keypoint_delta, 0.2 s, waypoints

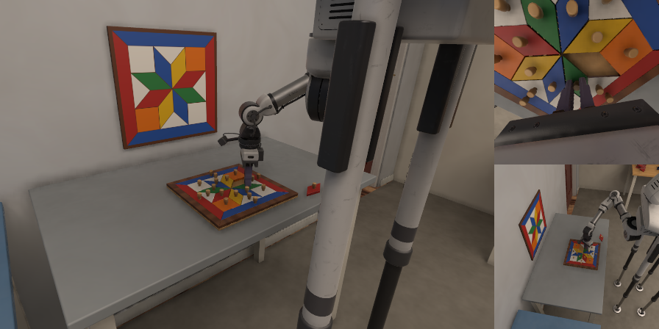R 15 414 860, -1 100 0, -9 0 100, 12. Base. Camera 449, 1 38 92, 100 -3 0

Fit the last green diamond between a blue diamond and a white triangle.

R501500499501500487498500515
